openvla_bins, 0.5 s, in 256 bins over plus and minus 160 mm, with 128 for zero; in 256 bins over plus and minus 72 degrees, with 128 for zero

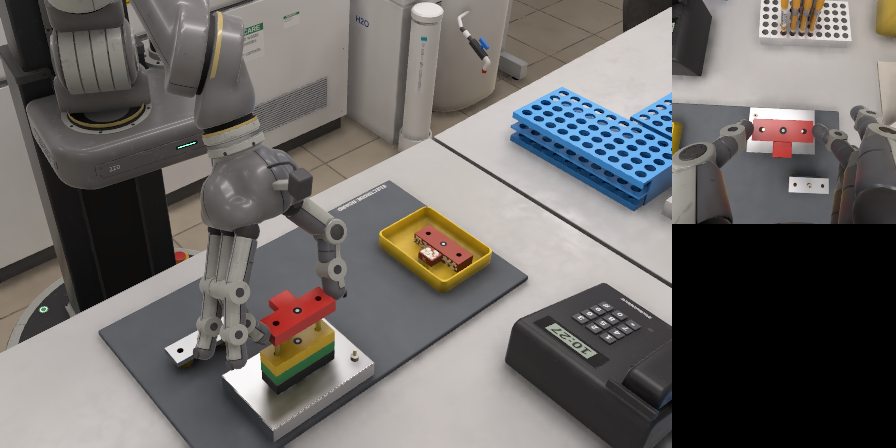R -45 86 871, 31 92 25, -77 40 -51, 79, tips 0 -53 176, 30 95 176, 0 49 178, -30 102 174. Base. Camera 769, 2 -76 -65

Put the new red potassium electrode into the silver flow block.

128 131 131 128 128 128 107 128 128 128 128 128 128 128 128 128 128 128 128 128 128 128
